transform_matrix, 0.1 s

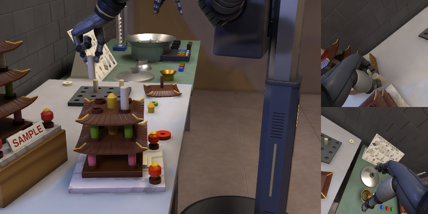R 438 -319 316, 0 0 -100, 100 5 0, 96, tips 15 -12 123, 21 106 124, 4 106 125, -13 107 122, -28 104 102. L 376 461 278, 2 -7 -100, -99 -17 -1, 7, tips 15 -30 124, 16 -60 126, 7 -45 64, -10 -41 58, -21 -41 52. Base. Camera -232 1452 540, 35 -87 -34, -93 -37 0
right matrix: -0.051 0.999 0.001 0.438 0.999 0.051 0.002 -0.319 0.002 0.001 -1.000 0.316; gripper: 0.096; thumb: 0.015 -0.012 0.123; index: 0.021 0.106 0.124; middle: 0.004 0.106 0.125; ring: -0.013 0.107 0.122; little: -0.028 0.104 0.102
left matrix: 0.170 -0.985 0.018 0.376 -0.983 -0.170 -0.066 0.461 0.068 -0.007 -0.998 0.278; gripper: 0.007; thumb: 0.015 -0.030 0.124; index: 0.016 -0.060 0.126; middle: 0.007 -0.045 0.064; ring: -0.010 -0.041 0.058; little: -0.021 -0.041 0.052
base: 0.000 0.000 0.000

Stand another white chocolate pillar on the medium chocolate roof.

right matrix: -0.051 0.999 0.001 0.438 0.999 0.051 0.002 -0.319 0.001 0.001 -1.000 0.316
left matrix: 0.178 -0.984 0.018 0.349 -0.982 -0.179 -0.066 0.507 0.068 -0.006 -0.998 0.283; gripper: 0.000; thumb: 0.016 -0.038 0.122; index: 0.017 -0.053 0.124; ring: -0.011 -0.042 0.058; little: -0.021 -0.040 0.053
